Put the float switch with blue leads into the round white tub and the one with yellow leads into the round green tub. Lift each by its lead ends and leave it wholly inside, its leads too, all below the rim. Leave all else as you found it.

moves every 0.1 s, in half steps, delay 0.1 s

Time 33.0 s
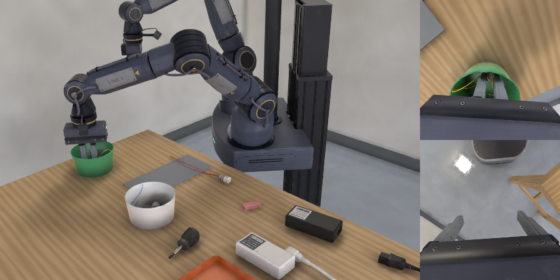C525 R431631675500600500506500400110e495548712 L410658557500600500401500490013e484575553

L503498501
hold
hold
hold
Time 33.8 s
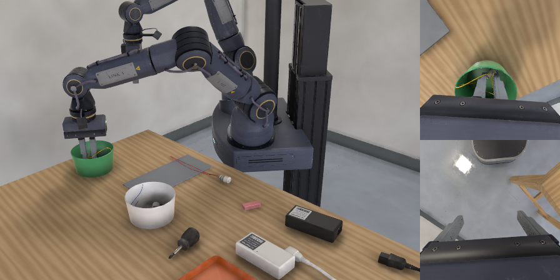C525 R431631675500600500506500400110e495548712 L410651557500600500401500489013e486573553

L538412460500486500500
L555430440500482500503
L569452429500480500500
L573468422500482500500e562476486
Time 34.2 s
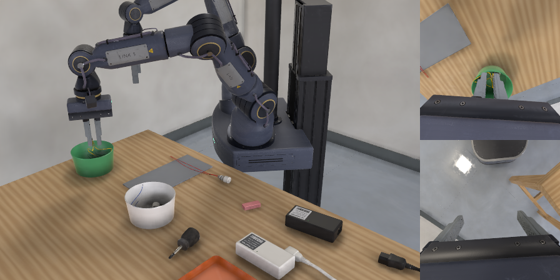C525 R431631675500600500506500400110e495548712 L419635547499600500402499478013e495566554

L575480419500482500500
L575490419500480500500
L575500419500480500500
L576508421499482498500
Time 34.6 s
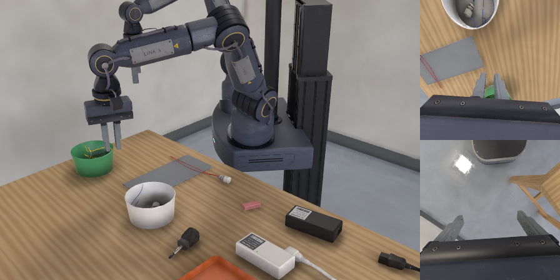C525 R431631675500600500506500400110e495547712 L434632530499600500407499464016e508561553

L577516418499482498500
L572522425500482500500
L558526441500484500500
L542524458500488500500
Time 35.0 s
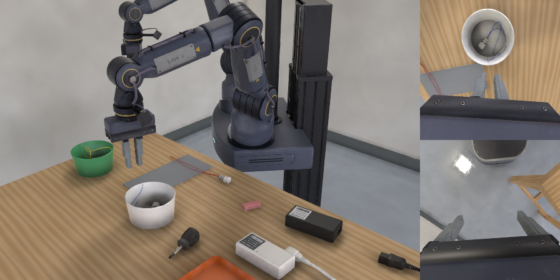C525 R431631674500600500506500400110e495548712 L450636514500600500412500452016e515559552

L521514480
L508504494
hold
hold
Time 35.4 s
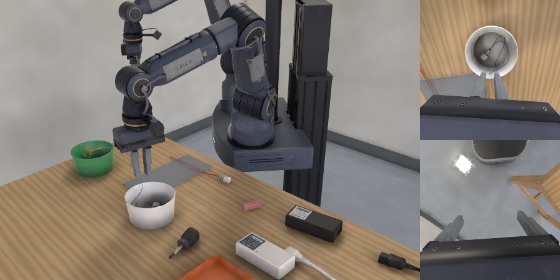C525 R431631674500600500506500400110e495548712 L453639509500600500414500449016e517559551

hold
hold
hold
L500496504
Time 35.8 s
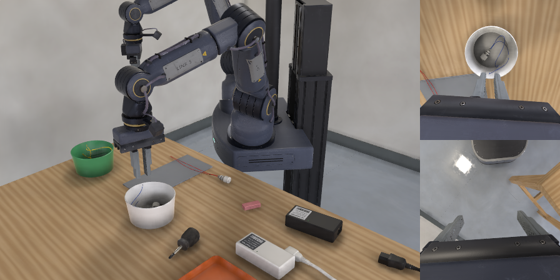C525 R431631674500600500506500400110e495548712 L453639509500600500414500449016e517559551

hold
hold
hold
hold
